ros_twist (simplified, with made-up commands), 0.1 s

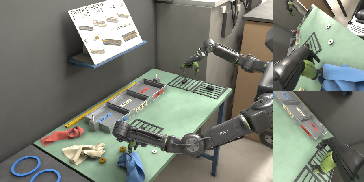R 561 -304 145, 0 0 -100, 99 16 0, 60, tips 15 9 124, 24 84 125, 6 84 125, -10 40 66, -21 39 60. L 570 392 33, 20 -1 -98, 3 100 0, 10, tips 15 -29 123, 16 -66 124, 6 -43 73, -10 -40 65, -22 -39 58. Base. Camera -14 1237 915, 48 -74 -48, -85 -52 -5

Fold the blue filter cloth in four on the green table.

right_twist: {linear: {x: 0.000, y: 0.000, z: 0.000}, angular: {x: 0.00, y: 0.00, z: 0.00}}
right_gripper: {position: 0.060}
right_thumb: {thumb_x: 0.000, thumb_y: 0.000, thumb_z: 0.000}
right_index: {index_x: 0.000, index_y: 0.000, index_z: 0.000}
right_middle: {middle_x: 0.000, middle_y: 0.000, middle_z: 0.000}
right_ring: {ring_x: 0.000, ring_y: 0.000, ring_z: 0.000}
right_little: {little_x: 0.000, little_y: 0.000, little_z: 0.000}
left_twist: {linear: {x: 0.003, y: 0.002, z: -0.033}, angular: {x: 0.00, y: 0.00, z: 0.00}}
left_gripper: {position: 0.016}
left_thumb: {thumb_x: 0.000, thumb_y: 0.000, thumb_z: 0.000}
left_index: {index_x: 0.000, index_y: 0.000, index_z: 0.000}
left_middle: {middle_x: 0.000, middle_y: 0.000, middle_z: 0.000}
left_ring: {ring_x: 0.000, ring_y: 0.000, ring_z: 0.000}
left_little: {little_x: 0.000, little_y: 0.000, little_z: 0.000}
cmd_vel: {linear: {x: 0.000, y: 0.000}, angular: {z: 0.00}}
